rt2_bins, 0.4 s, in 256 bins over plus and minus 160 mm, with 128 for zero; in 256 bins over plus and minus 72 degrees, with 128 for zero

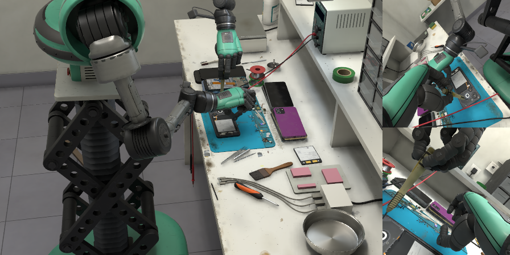R 429 51 816, 61 12 -79, 77 16 62, 16, tips 17 25 106, 17 68 107, 6 44 74, -10 41 66, -21 39 60. L 365 144 900, -1 -2 -100, 2 100 -3, 5, tips 15 -38 124, 23 -57 125, 7 -58 125, -10 -43 56, -22 -42 51. Base. Camera 75 -1509 1888, 9 81 -58, 99 -12 -1

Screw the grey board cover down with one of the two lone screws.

0 128 128 128 128 128 128 213 128 128 128 128 128 128 128 128 128 128 128 128 128 128 128 125 127 129 130 127 187 255 128 128 128 128 128 128 128 128 128 128 128 128 128 128 128 128 128 128
